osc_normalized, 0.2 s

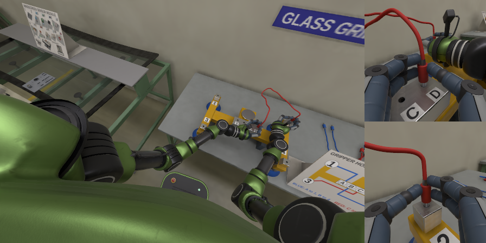R 668 -507 978, 73 -68 4, -68 -73 4, 7, tips 0 -12 143, 12 11 146, -12 13 146. L 555 -312 979, 62 -78 1, -77 -62 -13, 7, tips 0 10 143, 12 -14 146, -12 -15 147. Base. Camera 96 19 1620, 47 16 -87, 31 -95 0

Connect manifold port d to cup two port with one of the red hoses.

[0.004, 0.001, -0.045, 0.025, 0.008, 0.000, 1.00, 0.000, 0.000, 0.000, 0.000, 0.000, 0.000, 0.000, 0.000, 0.000, 0.004, 0.000, -0.040, 0.007, 0.017, 0.000, 1.00, 0.000, 0.000, 0.000, 0.000, 0.000, 0.000, 0.000, 0.000, 0.000, 0.000, 0.000, 0.000]
